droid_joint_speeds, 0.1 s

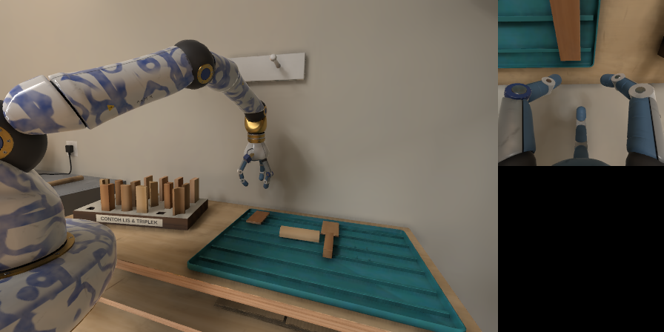R joints 33 58 34 57 -29 61 -63, 691 -180 127, 20 0 -98, 49 86 10, 68, tips 0 -42 147, 36 21 146, -36 21 147. Torso joints 589. Base. Camera -142 -452 314, 93 34 -15, 35 -94 3

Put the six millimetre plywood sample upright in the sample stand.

[0.00, 0.30, -0.09, -0.14, -0.03, -0.18, -0.10, 0.52, 0.000, 0.000, 0.000, 0.000, 0.000, 0.000, 0.000, 0.000, 0.000, 0.001, 0.000, 0.000, 0.00]
